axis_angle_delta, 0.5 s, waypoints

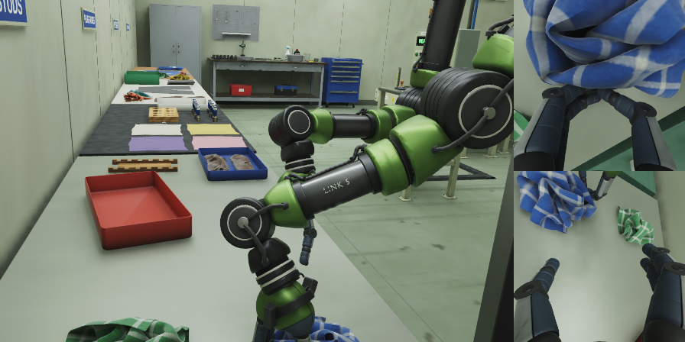R 499 -28 947, 47 54 -70, 83 0 56, 120, tips 0 -69 146, 12 68 146, -12 68 147. L 540 189 834, -1 2 -100, -62 78 2, 0, tips 0 5 140, 12 -7 143, -12 -4 142. Base. Camera 707 726 1316, -20 -94 -29, -98 20 4

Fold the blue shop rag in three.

right position: 0.0 0.0 0.0; gripper: 12.0; thumb: 0.0 0.1 0.0; index: 0.0 0.0 0.0; middle: 0.0 0.0 0.0
left position: 0.3 -0.5 -0.2; rotation: 0.09 -0.79 -0.60 0.1; thumb: 0.0 -1.1 -0.5; index: 0.0 1.1 -0.4; middle: 0.0 0.7 -0.3
base: 0.0 0.0 0.0
